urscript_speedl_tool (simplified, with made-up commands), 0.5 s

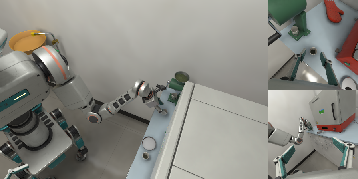R -373 820 150, 82 17 55, 53 15 -83, 144. L 210 956 607, 57 82 6, 10 1 -100, 59. Camera 1024, 3 79 62, 100 -4 0

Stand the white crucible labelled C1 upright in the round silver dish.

right: speedl(in_tool([0.000, 0.000, 0.000, 0.00, 0.00, 0.00]), a=5)
right: rq_move(0)
left: speedl(in_tool([-0.005, 0.000, 0.060, 0.00, 0.00, 0.00]), a=5)
left: rq_move(150)
